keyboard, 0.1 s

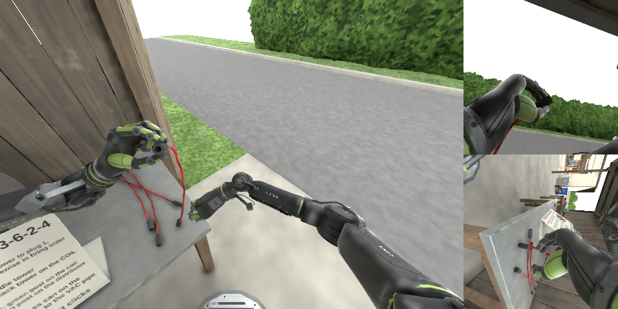R -135 564 318, -67 64 37, -50 -2 -87, 34, tips 15 23 125, 23 71 125, 6 71 125, -10 40 66, -21 39 60. L -141 189 234, 99 -3 -12, -4 85 -52, 14, tips 15 -32 124, 24 -62 125, 7 -62 124, -10 -42 56, -22 -42 51. Base. Head 0 41. Camera 675, 0 66 75, 100 0 0

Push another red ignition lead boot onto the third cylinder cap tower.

R> f1 L> a18 x14
